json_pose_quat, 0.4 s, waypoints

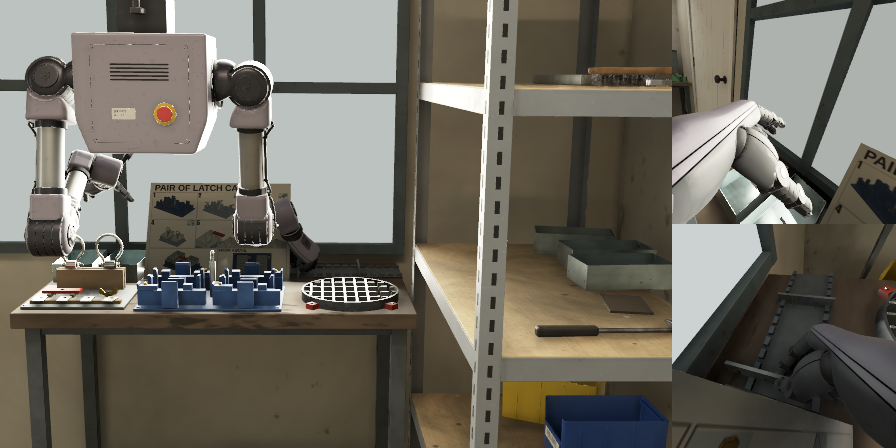R 542 -324 27, 57 29 -77, 0 -94 -35, 0, tips 14 41 124, 21 55 125, 5 56 125, -11 40 60, -27 38 55. L 450 199 256, 75 -25 -61, -46 -86 -22, 96, tips 15 12 123, 26 -105 124, 5 -106 125, -16 -106 122, -40 -102 103. Base. Camera -1845 -381 589, 98 -2 -18, -2 -100 1
{"right": {"position": [0.542, -0.324, 0.027], "rotation": [0.170, -0.939, 0.050, -0.294], "gripper": 0.000, "thumb": [0.014, 0.041, 0.124], "index": [0.021, 0.055, 0.125], "middle": [0.005, 0.056, 0.125], "ring": [-0.011, 0.040, 0.060], "little": [-0.027, 0.038, 0.055]}, "left": {"position": [0.450, 0.199, 0.256], "rotation": [0.008, 0.858, -0.265, 0.440], "gripper": 0.096, "thumb": [0.015, 0.012, 0.123], "index": [0.026, -0.105, 0.124], "middle": [0.005, -0.106, 0.125], "ring": [-0.016, -0.106, 0.122], "little": [-0.040, -0.102, 0.103]}, "base": [0.000, 0.000, 0.000]}

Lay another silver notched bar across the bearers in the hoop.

{"right": {"position": [0.541, -0.337, 0.055], "rotation": [0.169, -0.939, 0.050, -0.295], "thumb": [0.021, 0.080, 0.099], "index": [0.019, 0.032, 0.113], "middle": [0.005, 0.035, 0.112], "ring": [-0.012, 0.042, 0.056], "little": [-0.027, 0.039, 0.053]}}
